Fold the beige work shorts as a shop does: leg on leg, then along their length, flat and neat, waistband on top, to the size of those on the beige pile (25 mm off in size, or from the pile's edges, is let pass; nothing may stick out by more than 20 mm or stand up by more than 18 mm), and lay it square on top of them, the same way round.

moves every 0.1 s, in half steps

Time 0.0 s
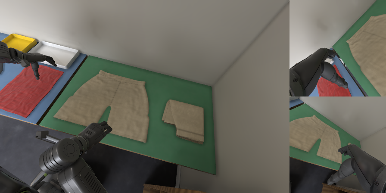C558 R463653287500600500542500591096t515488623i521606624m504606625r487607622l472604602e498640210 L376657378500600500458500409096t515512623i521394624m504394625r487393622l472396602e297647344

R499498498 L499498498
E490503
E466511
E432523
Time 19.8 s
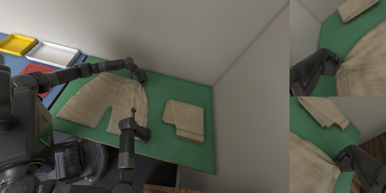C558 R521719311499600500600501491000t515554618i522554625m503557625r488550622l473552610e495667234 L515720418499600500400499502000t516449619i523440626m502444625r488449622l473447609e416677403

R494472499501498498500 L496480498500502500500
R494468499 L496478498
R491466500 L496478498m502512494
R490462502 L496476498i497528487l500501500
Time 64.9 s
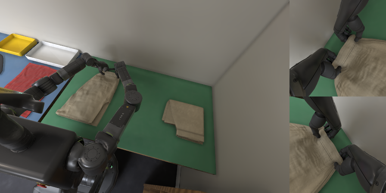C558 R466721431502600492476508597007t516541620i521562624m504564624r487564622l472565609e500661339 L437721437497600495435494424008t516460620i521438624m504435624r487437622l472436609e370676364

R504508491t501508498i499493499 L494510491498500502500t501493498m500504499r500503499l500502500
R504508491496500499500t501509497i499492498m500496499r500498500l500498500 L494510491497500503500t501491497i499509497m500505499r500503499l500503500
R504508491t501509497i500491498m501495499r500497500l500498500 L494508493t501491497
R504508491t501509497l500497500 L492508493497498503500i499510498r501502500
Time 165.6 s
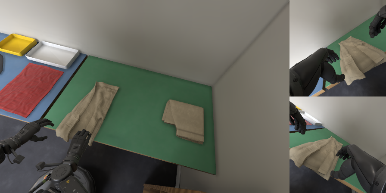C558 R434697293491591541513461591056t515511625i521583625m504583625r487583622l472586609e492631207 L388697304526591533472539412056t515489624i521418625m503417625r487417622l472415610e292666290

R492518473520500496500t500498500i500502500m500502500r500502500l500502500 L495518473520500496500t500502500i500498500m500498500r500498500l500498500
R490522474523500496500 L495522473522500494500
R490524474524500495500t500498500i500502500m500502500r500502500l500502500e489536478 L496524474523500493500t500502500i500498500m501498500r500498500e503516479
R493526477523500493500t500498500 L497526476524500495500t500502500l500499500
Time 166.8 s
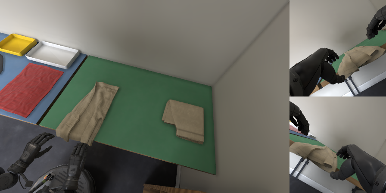C558 R431714284499565576507424565062t515508625i521585625m504585625r487586622l472588609e481653199 L387714294534565568478576439061t515492624i521415625m504415625r487414622l472412610e296677276

R497530497513500497500 L499530496513500497500
R497526497511500498500 L502524499511500498500
R497518500510500496500 L500520497509500498500
R499510498 L500510500504500499500
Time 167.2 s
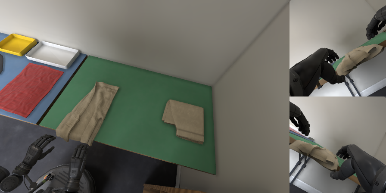C558 R430719283501557582505418557062t515508625i521585625m504585625r487586622l472588609e477658200 L388719293536557574480582446061t515492624i521415625m504415625r487414622l472412610e300679274

R498504501
L498500501
R500498503
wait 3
R500500503 L498500504
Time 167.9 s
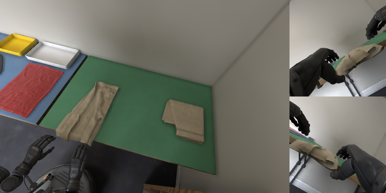C558 R430719283501557582505418557062t515508625i521585625m504585625r487586622l472588609e477659200 L387719293535558574480582446061t515492624i521415625m504415625r487414622l472412610e300679273

hold
hold
L500500503
hold
hold
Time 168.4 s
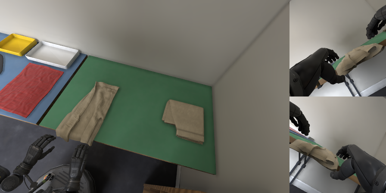C558 R430720284501557582505418557062t515508625i521585625m504585625r487586622l472588609e477659200 L387720294535558574480582446061t515492624i521415625m504415625r487414622l472412610e300679274

R500500503500498500500t500499500i500501500m500502500r500501500l500501500 L508502501502504499500t500501500i500498500m500498500r500499500l501499500
R498504504502494499500t500497500i500503500m500503500r500503500l500502499e502496511 L516504500503508500500t500502500r500498500l501498499
R498508507502490499500 L524508500503510500500t500503500i500497500m500497500r500497500
R498510510502488499500t500497500i500503500m500503500r500503500l500502499 L530510501503512500500t500502500i500499500r500498500
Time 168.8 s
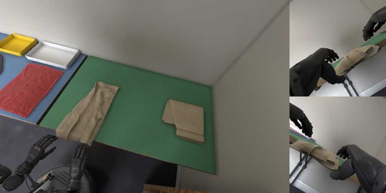C558 R430720284498557582503418557066t515506625i521587625m504588625r487588622l473588610e477658202 L390721294538556573478582448065t515493624i521413625m504413625r487412622l473413610e302679274

R498510510503488500500t500497500i500503500m500503500r500503500l500505498 L535510501506512500500t500504500i500497500m500497500r500497500l499495498
R499512511504486499500t500497500i500503500m500503500r500503500 L538510501506514500500t500502500i500498500m500498500r500498500l499495499
R498512513506486498500t500496500i500504500m500504500r500504500l499507498 L540510503506514500500t500505500i500495500m500495500r500495500l499493498
R498510515506486498500l499506498 L542510506506514500500t500501500i500498500m500498500r500498500l499496499
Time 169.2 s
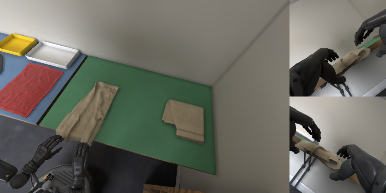C558 R430723287491554584497416554073t515503625i521591625m504591625r487592622l473590609e476659205 L398723294545554571473584454071t515496624i521410625m504410625r487409622l473409608e307679275

R497508518506488498500t500495500i500505500m500505500r500505500l499507497 L543510507507512499500t500506500i500494500m500495500r500494500l500494498
R499508520507490496500i500503500m500503500r500503500 L545508509507510499500t500502500i500498500m500499500r500499500l500498499
R497506521507494496500t500495500i500505500m500505500r500505500l500505498 L546506510507508499500t500507500i500494500m500494500r500494500l500495498e545498503
R499502523509496498500 L545502511507506499500t500502500i500499500m500498500r500499500l500497499e547498502
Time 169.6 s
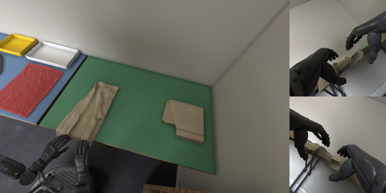C558 R429725290486550585491414549084t515497625i521596625m503596625r487596622l473594607e474660209 L408725296550550571470587460081t515501624i521405625m504406625r487405622l473406607e315679275

R500500524510498496500t500496500i500504500m501504500r500504500l499506497 L545500511509502498500t500505500i500495500m500494500r500494500l499494497e547500496
R500500524512498495500t500497500i500503500m501503500r500503500 L543500516509500498500t500502500i500498500m500498500r500498500l500497499
R500500524510500496500l500503499 L536500519507500499500t500504500i500496500m500496500r500496500l500497498
R503498524509500498500 L523498523504500499500
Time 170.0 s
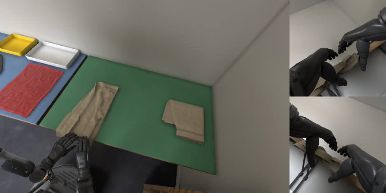C558 R430725295486544589488410543093t514493625i522601625m504600625r487601622l472598606e471662212 L417725299552545573471589466090t514506624i521400625m504401625r487400622l472401605e324679274

R503498524507500499500 L511498525504500499500
R503498524 L508498525
R501498523503500500500 L506498522
R502498520 L504498520500500500500
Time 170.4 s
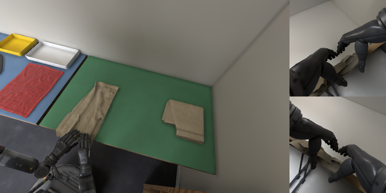C558 R431724300486541590489409539093t514493625i520601625m504601625r487601622l472601604e468664215 L419725303552543574471590468093t514508624i521400625m503399625r487399622l473403606e326679275

R502498517502500499500 L505498517
R502498514502500499500 L503498513
L502498509i501499500
hold
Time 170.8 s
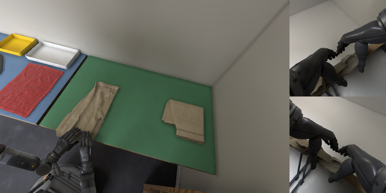C558 R431724303486540591489408538093t514493625i520601625m504601625r487601622l472601604e467664217 L420725306552543574471590468093t514508624i520399625m503399625r487399622l473403606e327678276

R497498500 Li501499500
hold
Ri502500500
R499498498i501499500r500498500l500499501 L496496501t501497501i501501500m501501500r500502499l499498499
R499494498500500497500t501506501i501496501m500498500l500498501 L490494501498504501500t501490502i500505501m501503500
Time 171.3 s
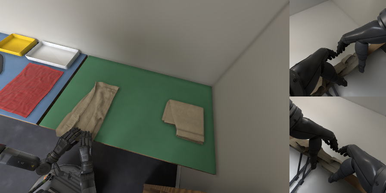C558 R431724303486540591488408538093t515493625i521601625m504600625r487600622l472601604e467664217 L420724306552543574471590468091t515507625i521401626m504400625r487400622l473403606e327678276

R500492497t501501500i501497500l500501500 L486494502t500495500i500504500m500505500r500503500l499500500
R502492499500498497500t500503500i500496500m500496500r500497500l500498501 L486496502498502501500t500498499r500503500
R502492499t500502499i500497499m500495500r500496500l500496502 L490496501498500501500t500501499i500502499m500505500r500505500l500501501
R502492499i500496500m500495500r500496500l500498501 L493494501498500501500t500502500i500498500m500501500r500505500l500501501
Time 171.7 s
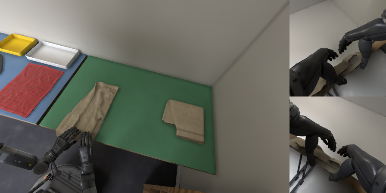C558 R432723303486540591487409538084t515497625i521596625m504596625r487597622l472598606e468663216 L418724306553544572470590467082t515502625i521405626m504405625r487404621l473405607e324677278

R500494497t500503500i500495500m500495500r500496500l500497501 L496494501497500500500t500493501i500503500m500503500r500506500l500503501
R500494497t500504500m500496500r500496500l500496502 L497494500497500500500t500498500i500502500r500502500l500501501
R500494497t500507501i500497500m500499500r500493500l500494502 L497494500t500498499i500503499m500505500r500504500l500502501
R499492498499498498500t500501500m500498500r500499500l500497501 L499492498498500501500t500499499i500503500m500505500
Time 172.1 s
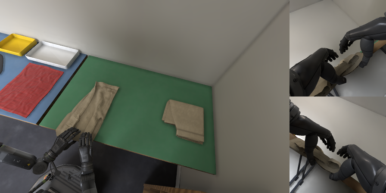C558 R432722302486540591487409538074t515502625i521591625m504592625r487591622l472592608e469662216 L417723306553546572470589466076t515499625i521407625m504408625r487409621l473408608e322677279

R499492498t500503500i500495500m500495500r500495500l500496501 Lt500497500i500505500m500505500r500505500l500504501
R499492498 L497494500497500500500t500495500i500506500m500505500
R499494498t500508500i500495500m500495500r500495500l500496500 L496494498497500500500t500495500m500505500r500505500l500505500
R499494498t500503500i500496500m499495500r500496500 L496494498497500500500t500496500i500505500m500504500
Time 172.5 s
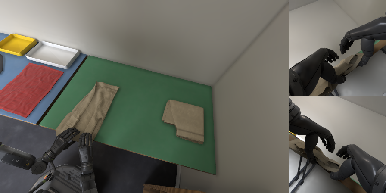C558 R432721302485541590486409539063t515507625i521585625m504586625r487586622l473586609e471661215 L417722306552547571469588464065t515494624i521413625m504415625r487415621l473414609e321677279

R499494498t500503500i500495500m499495500r500495500l500496500 L499494498497500500500t500495500i500505500m500505500r500505500l499504500
R499492498t500503500i500496500m500495500r500496500 L499494498497500500500t500495500i500505500
R499492498t500508500i500495500m500495500r500495500l500495500 L499492498496500501500i500505500m500505500r500505500l500504500
R499492498t500503500i500496500m500496500r500496500 L498494501491500502500t500496500i500505500
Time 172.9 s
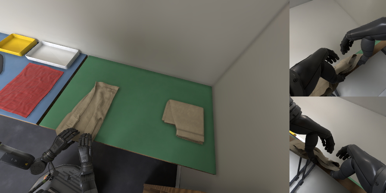C558 R432720301485541590486409539052t515512625i521580625m504580625r487580622l473581609e472660215 L417721306552549570469587462054t515489624i521420625m504420625r487420621l472418609e320677280

R499492498t500503500i500495500m500495500r500495500l500495500 L497494503490500504500t500495500i500505500m500505500r500505500l500505500
R499492498t500504500i500496500r500496500 L497496503489500502500i500505500
R499494498i500495500m500495500r500495500l500496500 L498496501489500502500t499496500i500505500m500505500r500505500l500505500
R499494498t500504500l500497500 L498498501489500502500t499496500
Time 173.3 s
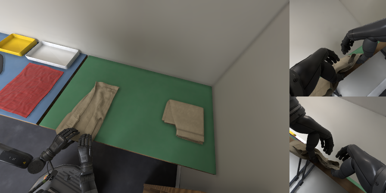C558 R432719301485541590486409539043t515516625i521574625m504574625r487575622l472577609e472660214 L417721306551556565467583455043t515485624i521426625m504426625r487425622l472423609e318676281

R500492497t500505500i500495500m500495500r500495500l500495500 L498498501489500502500t500495500i500505500m500505500r500505500l500505500
R499492498t500505500 L497498500489500502500t500495500
R499494498t500506500i500495500m500495500r500495500l500495500 L498496501489500502500t500495500i500505500m500505500r500505500l500505500
R499494498t499506500 L498498501489500502500t500495500e495492512
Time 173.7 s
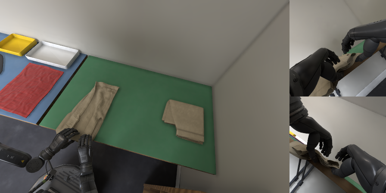C558 R432718301485541590486409539034t516521625i521570625m504570625r487570622l472572609e473659214 L417721306550561561466579449034t515480625i520430625m504430625r487430621l472428609e316675282

Rt499506499i500495500m500495500r500495500l500495500 L498498501490500504500t500495500i501505500m500505500r500505500l500504500
R499498498i500499500m500499500r500496500 L497498500490500504500t500495500m500503500r500503500l500503500
R497502497t501508498i500496499m500498499r500494500l500494500 L497496500493500501500t500495500i500502500
R499504496t500501500i500497500m500498500r500498500l500498500 Lt500494499i500502500m500501500r500505500l500506500
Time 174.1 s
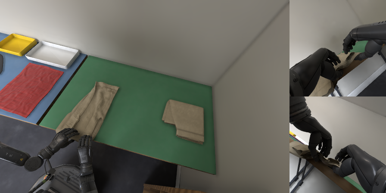C558 R432718300485541590486409539021t515529624i521565625m504566625r487563622l472565609e473659214 L417721306549566557464574444023t515473625i521435625m504435625r487434621l472432609e315674284

R497504497t500503500i500495500m500495500r500496500l500496500 Lt500498500i499500500r500501500l500501500
R499504498t500502501l500497500 Lt500499500r500499500l500499500
R499502498i500495500m500495500r500495500l500495500 Li500499500
R500502497t500504500i500495500m500495500
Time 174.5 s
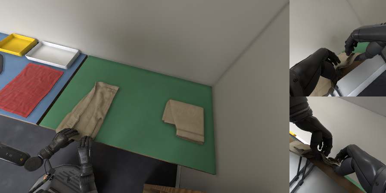C558 R432719300485540590486409539014t515531624i521560625m504560625r487559622l472561609e473659213 L417721306549566557464575444022t515472625i521435625m504435625r487434622l472432609e315674284

Rt500505500
Rt500505500i500495500m500495500r500494500l500495500
Rt500505500i500495500m500495500l500495500
Rt500505500i500495500m500495500r500494500l500494500
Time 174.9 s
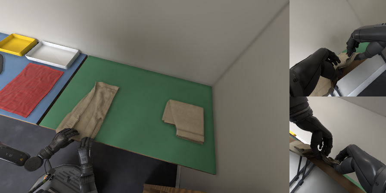C558 R432719300485541590486409539004t515536625i521555626m504554625r487554622l472556609e473660213 L417721306549566557464575444022t515472625i521435625m504435625r487434622l472432609e315674284

R498498501t500506500i500494500m500495500r500494500l501494500
Rt500506500i500493499m500494500r500494500l501494500
Rt500508499i500493498m500494499
Rt501511497i499493498m500496498
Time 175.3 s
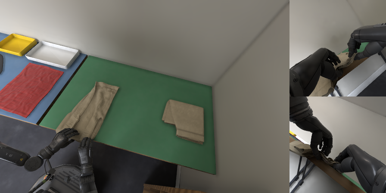C558 R432719300485541590486409539001t515535626i521552626m504551627r487548622l473550609e473660213 L417721306549566557464575444022t515472625i521435625m504435625r487434622l472432609e315674284

Rt502522493i499489496m501494497
Rt503531488i498486494m501492496
Ri498485494
Rm501491495
hold
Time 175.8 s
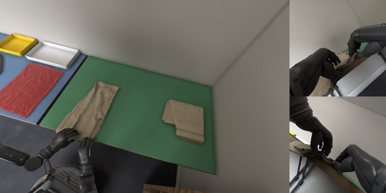C558 R432719300485541590486409539000t513537626i517552626m504551626r487547622l473549609e473660213 L417721306549566557464575444022t515472625i521435625m504435625r487434622l472432609e315674284

Rt505530488
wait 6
R497498500
hold
L499498498
hold
hold
L497500500
L493504501498498501500
L490506501
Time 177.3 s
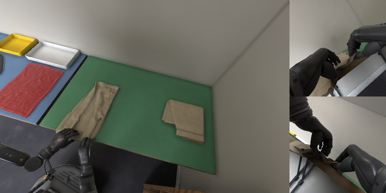C558 R432719300485541590486409539000t513537626i517552626m504551626r487547622l473549609e473660213 L416721306549566557464575444022t515472625i521435625m504435625r487434622l472432609e315674284

L487504501
L486502502499498498500
L487502503
L487500503500496500500
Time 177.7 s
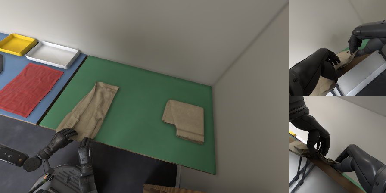C558 R432719300485541590486409539000t513537626i517552626m504551626r487547622l473549609e473660213 L414722306548567557465574442022t515472625i521435625m504435625r487434622l472432609e313675284

L487498503
L486498502500496500500
L487498503
L486498502
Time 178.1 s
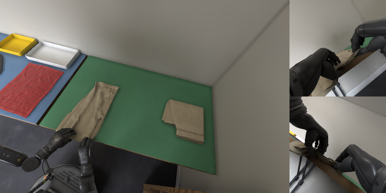C558 R432719300485541590486409539000t513537626i517552626m504551626r487547622l473549609e473660213 L412722307547567558466574441022t515472625i521435625m504435625r487434622l472432609e312675283

L487498503500498500500
L487500503
L487500503500498500500
L487498503500498500500
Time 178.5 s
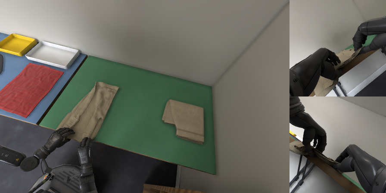C558 R432719300485541590486409539000t513537626i517552626m504551626r487547622l473549609e473660213 L409722307546567558467574441022t515472625i521435625m504435625r487434622l472432609e310675284

L487498503
L487498503499498498500t499500500
L486498502499496498500
L486498502
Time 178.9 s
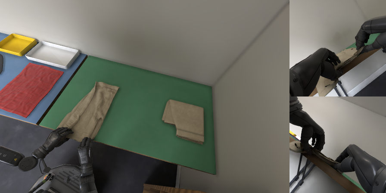C558 R432719300485541590486409539000t513537626i517552626m504551626r487547622l473549609e473660213 L407722308545567558468574440022t515472625i521435625m504435625r487434622l472432609e308675283

L487500503
L487500503500498500500
L489498502t500499500
L489498502500498500500
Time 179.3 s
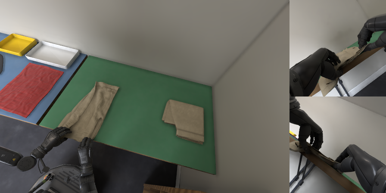C558 R432719300485541590486409539000t513537626i517552626m504551626r487547622l473549609e473660213 L404722308544567559469573440022t515472625i521435625m504435625r487434622l472432609e306674283

L487498503
L486500502500498500500
L486500502e495496504
L487500503500498500500
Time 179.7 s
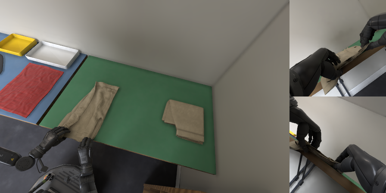C558 R432719300485541590486409539000t513537626i517552626m505551626r487547622l473549609e473660213 L402722309544567560470573439021t515471625i521435625m504435625r487434622l472432609e304674284

L488498505t500500499
R499500498 L487498503500498500500
L487498501
L486498502502498499500t499500500
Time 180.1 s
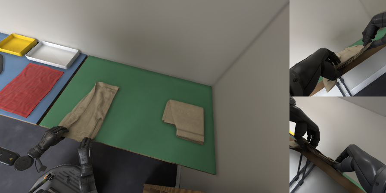C558 R432719300485541590486409539000t513537626i517552626m505551626r487547622l473549609e473660213 L399722309543567560471573439021t515471624i521435625m504435625r487434622l472432609e303673284

L487498503
L487500503500498500500
L487500503
L487498503500498500500
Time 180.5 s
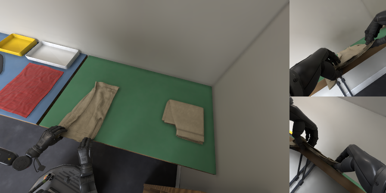C558 R432719300485541590486409539000t513537626i517552626m505551626r487547622l473549609e473660213 L397722310542567561472574439021t515472624i521435625m504435625r487434622l472432609e301673284

L489498502
L489498502500498500500t500500501
L487498503500498500500
L487498503
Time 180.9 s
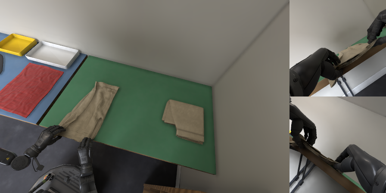C558 R432719300485541590486409539000t513537626i517552626m505551626r487547622l473549609e473660213 L395722311542567562472574438022t515472625i521435625m504435625r487434622l472432609e299673284

L489500502
Lt500500499
L497498500
L498498501500498500500
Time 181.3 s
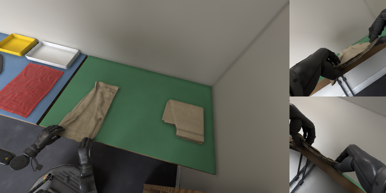C558 R432719300485541590486409539000t513537626i517552626m505551626r487547622l473549609e473660213 L393722311541567562472574438021t515472624i521435625m504435625r487434622l472432609e298673284

hold
hold
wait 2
L497498500
L493498501503498500500t500499501
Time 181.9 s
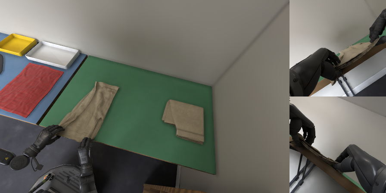C558 R432719300485541590486409539000t513537626i517552626m505551626r487547622l473549609e473660213 L393722311541567562473574438022t515472624i521435625m504435625r487434622l472432609e298673284

L489498502503496500500
L486500502503494500500
L486500502
L487500503503496500500
